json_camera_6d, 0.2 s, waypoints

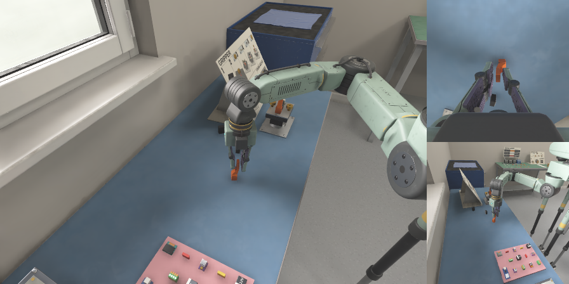R 77 65 770, 2 75 66, -100 3 -1, 19. Base. Camera 627, -2 -75 -66
{"arm": {"position": [0.077, 0.065, 0.770], "rotation": [0.025, 0.659, -0.751, -0.999, 0.032, -0.005], "gripper": 0.019}, "base": [0.000, 0.000, 0.000]}

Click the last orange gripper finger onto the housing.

{"arm": {"position": [0.077, 0.065, 0.770], "rotation": [0.025, 0.659, -0.751, -0.999, 0.032, -0.005], "gripper": 0.000}, "base": [0.000, 0.000, 0.000]}
